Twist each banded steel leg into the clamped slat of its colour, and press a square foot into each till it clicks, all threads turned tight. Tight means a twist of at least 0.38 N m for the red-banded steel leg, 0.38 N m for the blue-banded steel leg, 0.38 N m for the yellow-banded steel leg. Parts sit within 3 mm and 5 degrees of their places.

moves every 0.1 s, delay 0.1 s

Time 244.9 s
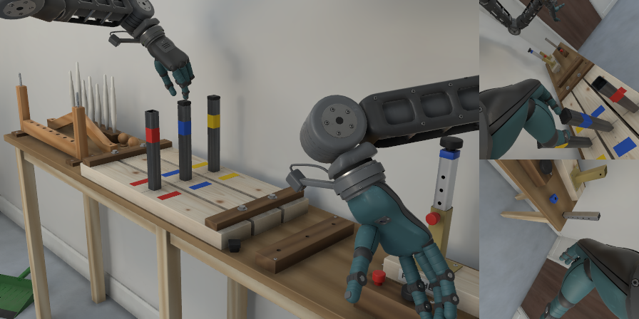C519 R547592387490564424589540523096t515488623i521606624m504606625r487607622e614528434 L463573592524594523432499573019t515477624i515429625m506457574r490459566e392510528

L500508500
L499511499
L499514498
L499517498
L499518498i501501501
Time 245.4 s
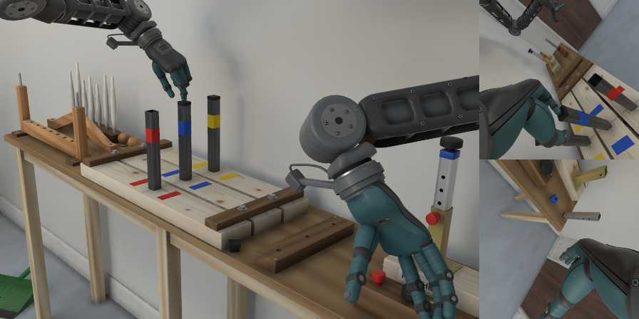C519 R547592387490564424589540523096t515488623i521606624m504606625r487607622e614528434 L462575592526594523432501574020t515477624i514428624m506456574r490459566e393510528

L500519498i501502502
L500519497
hold
Li502503502
hold
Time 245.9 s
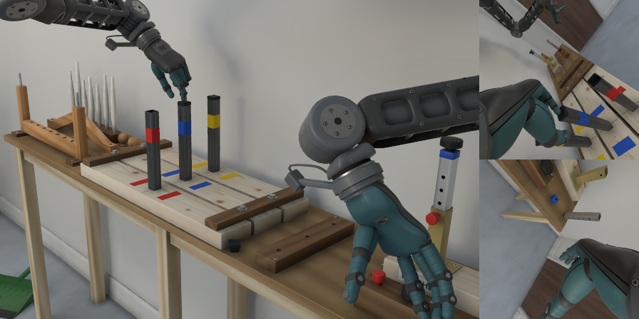C519 R547592387490564424589540523096t515488623i521606624m504606625r487607622e614528434 L462574592528594522433503574020t515477624i514428626m506456574r490459566e393511528

L501518497
L502509498
L504497497
L514487487502496503500i502502500
L524480475501492502500
L530487464501487501500i499499499
